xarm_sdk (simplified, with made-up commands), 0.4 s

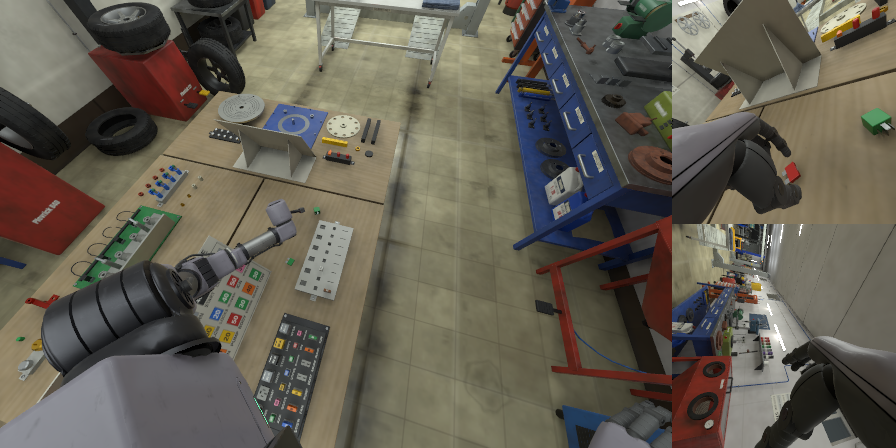R 508 -376 1270, 72 -62 -30, 67 53 52, 96, tips 15 -12 123, 26 105 124, 5 106 125, -16 106 122, -40 102 103. L 348 589 910, -1 -1 -100, -28 -96 1, 23, tips 15 -20 125, 23 -73 126, 5 -43 74, -11 -41 66, -27 -38 59. Base. Camera 201 51 1763, 31 38 -87, 78 -63 0
right.set_servo_cartesian([508.5, -375.6, 1269.8, 120.4, 53.3, 74.7])
right.set_gripper_position(850)
right.move_thumb(15.0, -12.1, 123.1)
right.move_index(25.9, 105.4, 124.4)
right.move_middle(5.0, 106.4, 125.3)
right.move_ring(-16.1, 106.2, 121.7)
right.move_little(-39.7, 102.0, 103.2)
left.set_servo_cartesian([348.1, 588.9, 910.5, 179.5, 0.1, -16.0])
left.set_gripper_position(206)
left.move_thumb(15.0, -19.9, 124.6)
left.move_index(22.8, -73.2, 125.9)
left.move_middle(5.0, -43.3, 73.8)
left.move_ring(-11.4, -40.5, 65.7)
left.move_little(-27.1, -37.8, 59.2)
base.move(0.0, 0.0, 0.0)

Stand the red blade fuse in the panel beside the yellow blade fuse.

right.set_servo_cartesian([508.6, -375.7, 1269.9, 120.4, 53.3, 74.6])
right.move_thumb(15.0, -12.0, 123.1)
right.move_ring(-16.1, 106.2, 121.8)
left.set_servo_cartesian([336.8, 619.0, 905.3, 181.1, -0.6, -3.4])
left.set_gripper_position(203)
left.move_thumb(15.1, -19.8, 124.6)
left.move_index(22.6, -73.2, 125.9)
left.move_middle(5.0, -43.2, 73.8)
left.move_ring(-11.6, -40.7, 65.1)
left.move_little(-27.2, -37.9, 59.0)
base.move(-0.1, 0.0, 0.0)
